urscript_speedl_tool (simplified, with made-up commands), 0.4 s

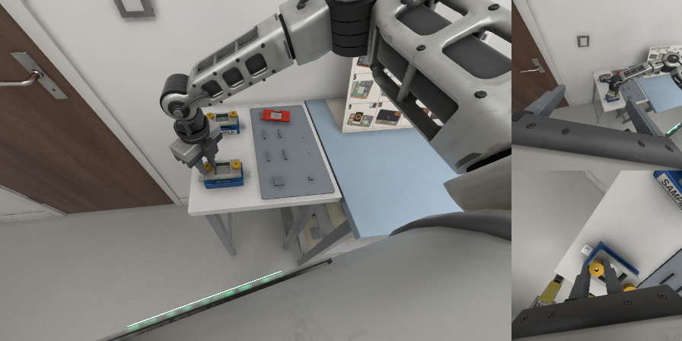R -130 408 288, 0 100 0, 55 0 83, 24. L -311 -79 61, 17 58 80, 95 10 -28, 110. Base. Head -17 56. Camera 1331, 0 83 56, 100 0 0

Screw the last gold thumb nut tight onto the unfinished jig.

right: speedl(in_tool([-0.002, 0.000, -0.002, -0.01, -0.01, 2.11]), a=5)
right: rq_move(254)
left: speedl(in_tool([0.000, 0.000, 0.000, 0.00, 0.00, 0.00]), a=5)
left: rq_move(0)
set_base([0.000, 0.000, 0.000])
set_head([0.00, 0.00])
